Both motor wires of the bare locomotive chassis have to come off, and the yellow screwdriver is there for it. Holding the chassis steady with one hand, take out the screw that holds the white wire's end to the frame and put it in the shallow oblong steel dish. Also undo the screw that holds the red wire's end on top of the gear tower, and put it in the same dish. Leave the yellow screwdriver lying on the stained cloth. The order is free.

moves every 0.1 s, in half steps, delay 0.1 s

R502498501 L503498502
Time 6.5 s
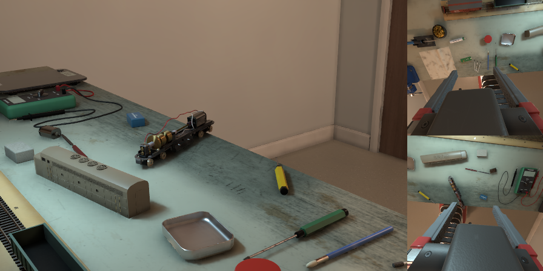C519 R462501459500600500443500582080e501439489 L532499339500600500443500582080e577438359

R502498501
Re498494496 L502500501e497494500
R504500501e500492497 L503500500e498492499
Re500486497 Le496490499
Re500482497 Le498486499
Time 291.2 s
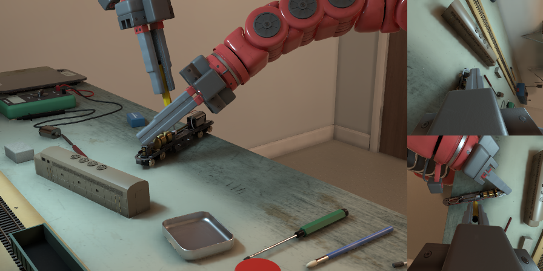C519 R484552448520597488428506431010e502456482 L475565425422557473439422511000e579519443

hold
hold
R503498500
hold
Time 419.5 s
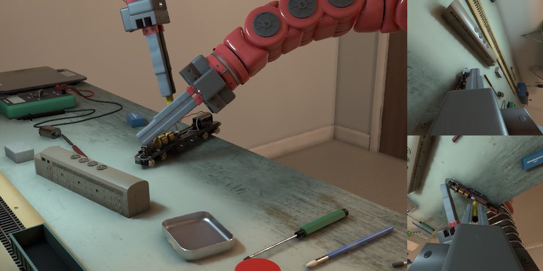C519 R485553447519597487519509598010e503456481 L475565425422557473439422512000e578519443

hold
R504496501
R503492502
R502490504
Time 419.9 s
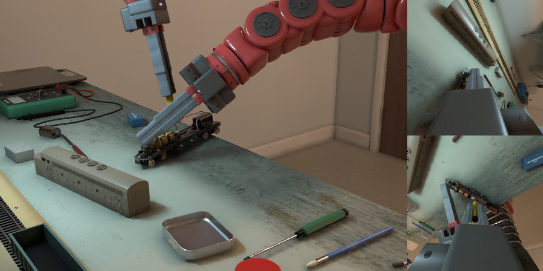C519 R485553447519597487519509598010e503456481 L475565425422557473439422512000e578519443

hold
R500492503
hold
hold
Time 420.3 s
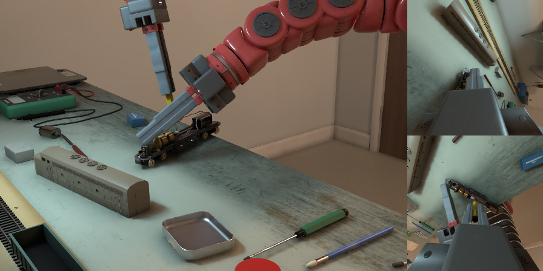C519 R485553447519597488518509598010e503456482 L475565425422557473439422512000e579519443

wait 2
R503496500
hold
R502496501
R500496503
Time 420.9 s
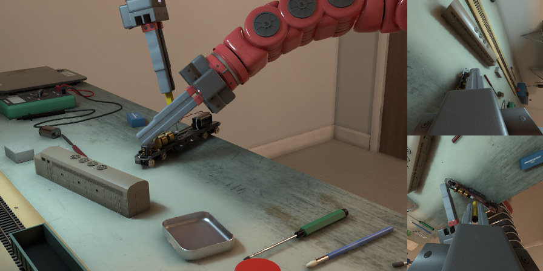C519 R485552447520597488518508598010e503456481 L475565425422557473439422512000e578519443

hold
hold
hold
hold
R501498498501508498500
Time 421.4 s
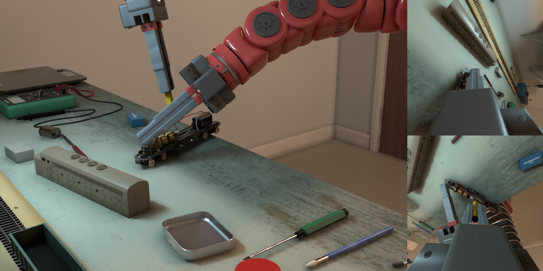C519 R485552448520597488518508598010e503456482 L475565425422557473439422512000e578519443

R501498498502518497500
R501498498504526495500
R502496501504528495500
R502496501505528494500
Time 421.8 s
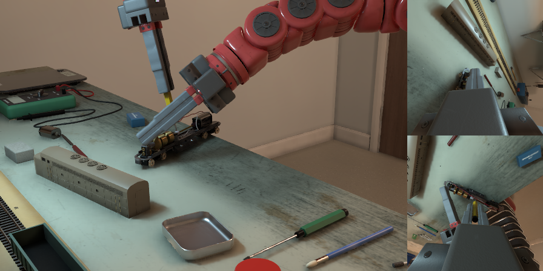C519 R485552447520597487528507596010e502455481 L475565425422557473439422512000e578519443

R502498501505528494500
R503498500505528494500
R504498501505530494500
R504498501505528494500
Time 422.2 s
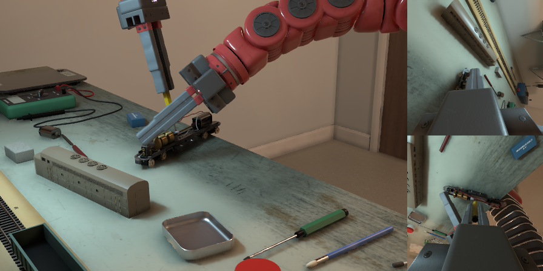C519 R484552448521597486543503590010e501455481 L475565425422557473439422512000e578519443

R502498501505528494500
R500498500505528494500
R500496500507530495500
R501496498507528495500
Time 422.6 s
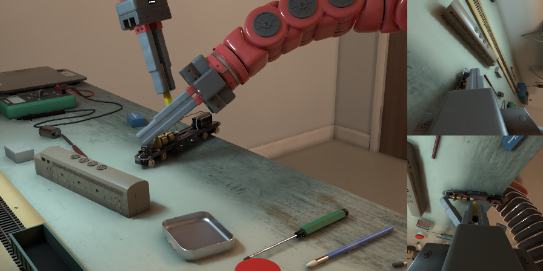C519 R484552448523596485557499582010e500454480 L475565425422557473439422512000e578519443

R500496500507528495500
hold
hold
R503498500501504498500
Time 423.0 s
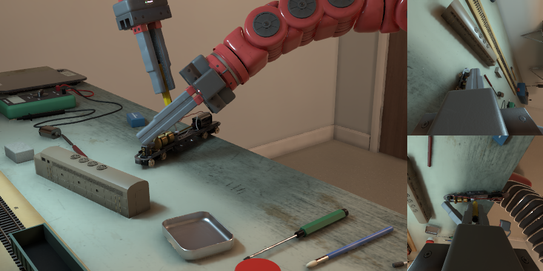C519 R484552448524596485568495573010e499453479 L475565425422557473439422512000e578519443

hold
hold
hold
R504498501
R506500499
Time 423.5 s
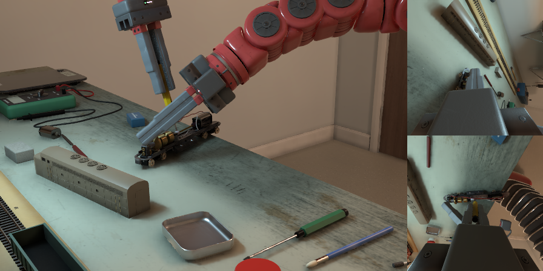C519 R484552448524596485569494572010e499453479 L475565425422557473439422512000e578519443

hold
R506498499
hold
hold
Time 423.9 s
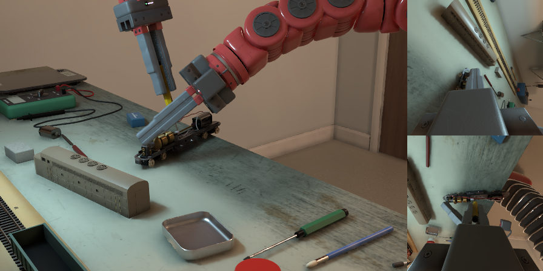C519 R484553448524596485569494572010e499453479 L475565425422557473439422512000e578519443

hold
R504498498
R505500497
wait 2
R504498498
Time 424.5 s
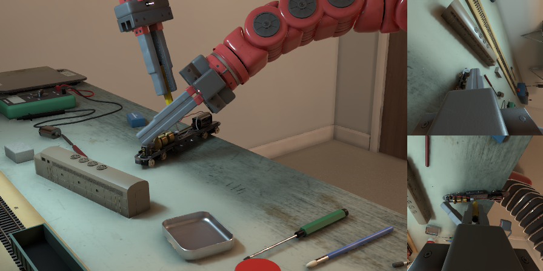C519 R485553448524596485569494572010e499453479 L475565425422557473439422512000e578519443

hold
hold
hold
hold
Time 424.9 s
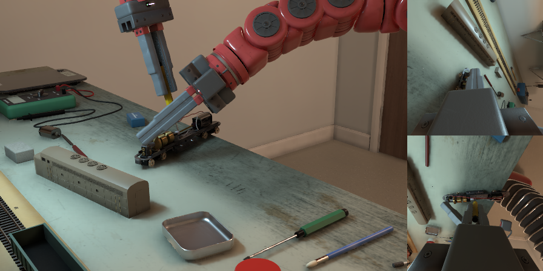C519 R485553447524596485569494572010e499453478 L475565425422557473439422512000e578519443

hold
R504498498
R504500498
R504502498
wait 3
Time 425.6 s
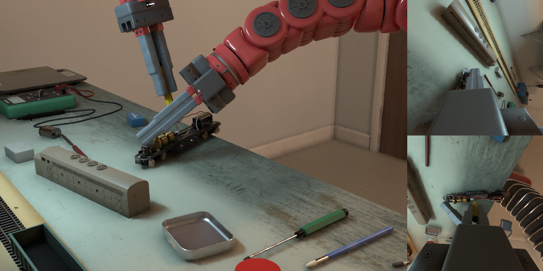C519 R485553447524596486569494572010e499453478 L475565425422557473439422512000e578519443

R504502501496492502500
R506502499495486503500
R504502498495480503500
R504502498495478503500
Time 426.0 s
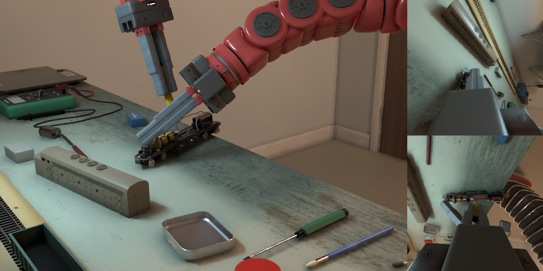C519 R485553448524596485565496576010e499453479 L475565425422557473439422512000e578519443

R501502498493476502500
R503502500492476504500
R504502498493476505500
R504502498493478505500
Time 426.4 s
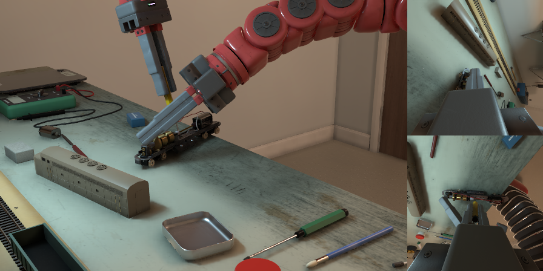C519 R485553448524596485555499584010e499455480 L475565425422557473439422512000e578519443

R504502498495484503500
hold
R504502498499496502500
hold
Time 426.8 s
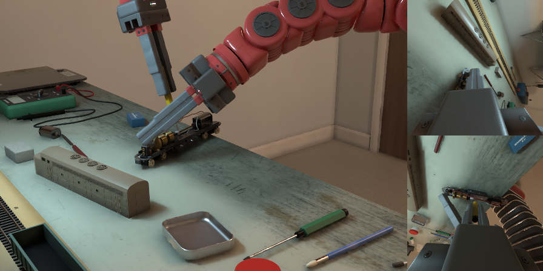C519 R485553448524596485548502588010e500455481 L475565425422557473439422512000e578519443

hold
R502502497499492502500
R502502497496484502500
R504502498495480503500
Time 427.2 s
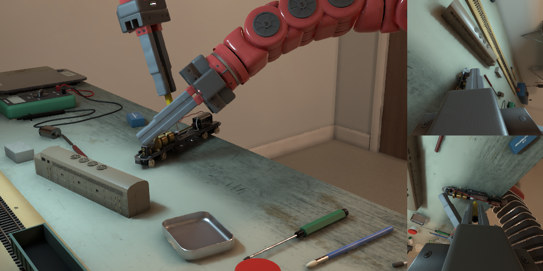C519 R485553447524596486545502589010e500456481 L475565425422557473439422512000e578519443

R504502498493478505500
R503502500492478504500
R503502500492476504500
R503502500492476504500
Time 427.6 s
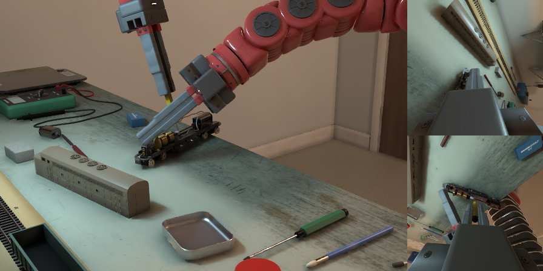C519 R485553448524596485534506594010e500457482 L475565425422557473439422512000e578519443

R504502498493476505500
hold
hold
hold
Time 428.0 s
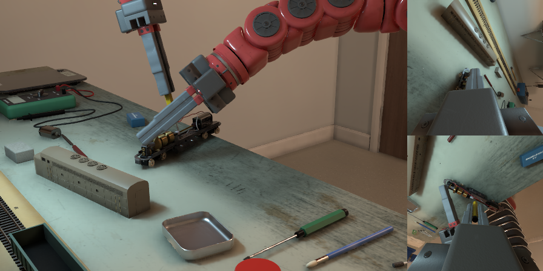C519 R485553448524596485523509597010e500458483 L475565425422557473439422512000e578519443

hold
R504502498496492502500
R504502498495484503500
R502502497495478503500
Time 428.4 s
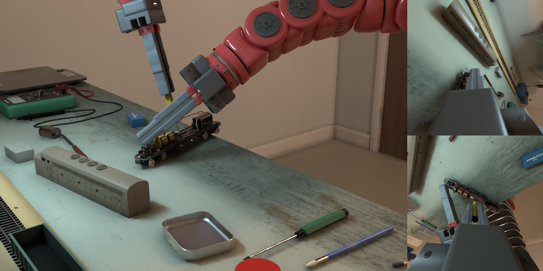C519 R485553448524596485520510597010e501458483 L475565425422557473439422512000e578519443

R502502497495476503500
R504502498493476505500
R504502498492476504500
R504502501492478504500
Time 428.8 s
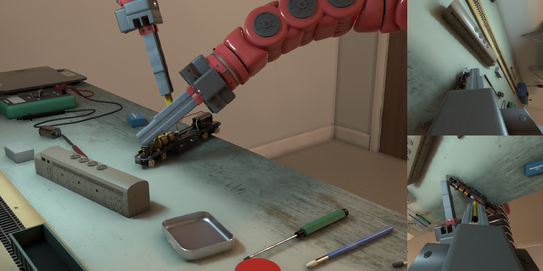C519 R485553447524596486507513599010e501459483 L475565425422557473439422512000e578519443

R504502498495478503500
R504502498496484502500
hold
hold
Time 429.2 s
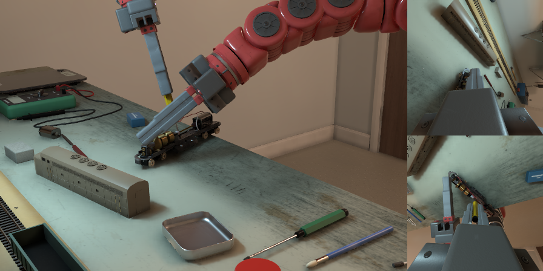C519 R485553447524596485496516599010e501460484 L475565425422557473439422512000e578519443

hold
hold
R506502499496492502500
R506502499495484503500
R504502498495480503500
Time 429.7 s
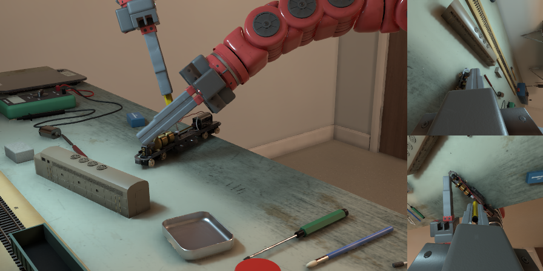C519 R485553448524596485494517598010e501460484 L475565425422557473439422512000e578519443

R504502498495478503500
R504502498495476503500
R504502498495476503500
R504502498495476503500
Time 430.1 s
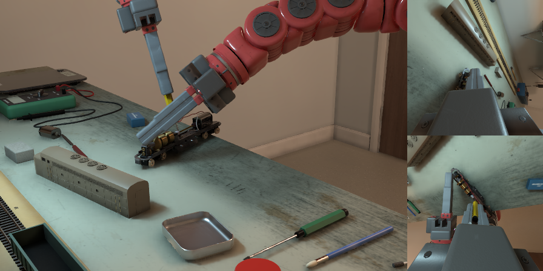C519 R485553448524596485483519597010e502461485 L475565425422557473439422512000e578519443

R504502498495476503500
hold
R506502499496490502500
hold
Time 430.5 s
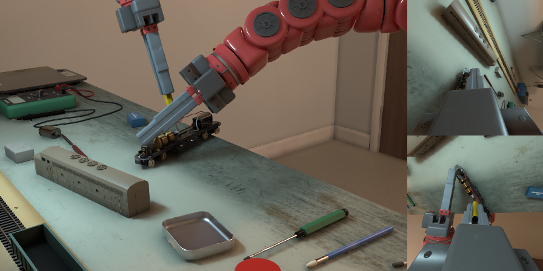C519 R485553448524596486470521593010e502461485 L475565425422557473439422512000e578519443

hold
hold
R503498500
R503496500
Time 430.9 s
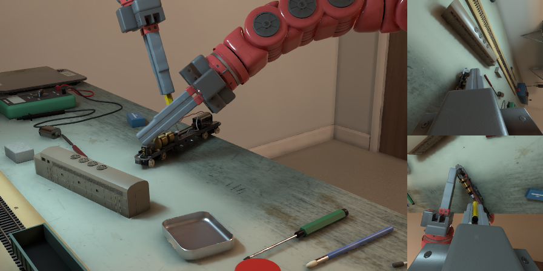C519 R485553448524596485468522592010e502461485 L475565425422557473439422512000e578519443

R499494502
R498492503
hold
hold
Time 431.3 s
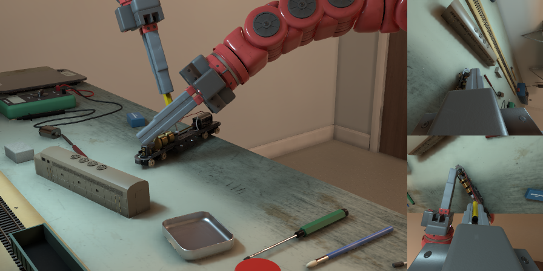C519 R484553448524596485468523592010e502461485 L475565425422557473439422512000e578519443

hold
hold
R503496500504514498500
R504496498508526496500
R504496498511538496500e492474481
